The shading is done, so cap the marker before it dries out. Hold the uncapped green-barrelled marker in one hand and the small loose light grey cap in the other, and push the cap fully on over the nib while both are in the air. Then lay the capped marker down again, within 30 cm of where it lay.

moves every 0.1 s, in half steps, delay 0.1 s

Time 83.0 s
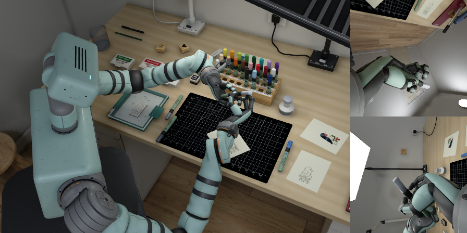C549 R530719456497444583581546535014t514521591i514558592m506537560e477772360 L526725458551445434506425566005t512470605i517452606m503452605e438759517

R499496496
R502492493503500500500
R508486487506500501500
R513482483508498501500
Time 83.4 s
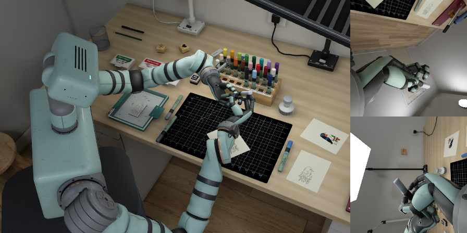C549 R531718454497442582581546536013t514521591i514558592m506537562e477772360 L526725458551445434506425566005t512470605i517452606m503452605e438759517

R515480479510498500500
R515480479508500501500
R509486486507500502500
R504490492
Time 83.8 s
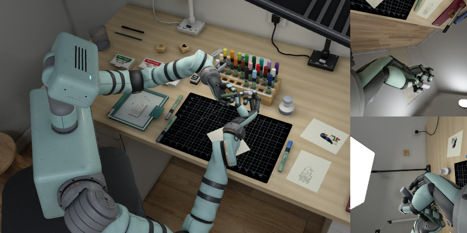C549 R534714450497437578580545539013t515521591i514558592m506537562e480770357 L526725458551445434506425566005t512470605i517452606m503452605e438759517

hold
R499496498502500499500
hold
hold
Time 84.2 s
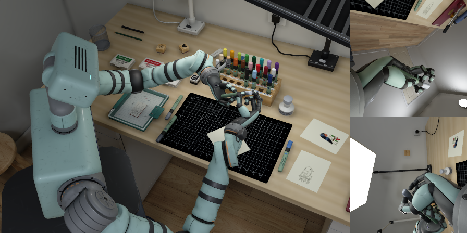C549 R535714450496436577580544540013t515521591i514558592m506537562e480769357 L526725458551445434506425566005t512470605i517452606m503452605e438759517

R494496499494506505500t500502500i500497500
R493494498488512511500t500504500i501495500
R495494496490512510500t500504500i501495500
R496494498495508506500t500503500i501495500
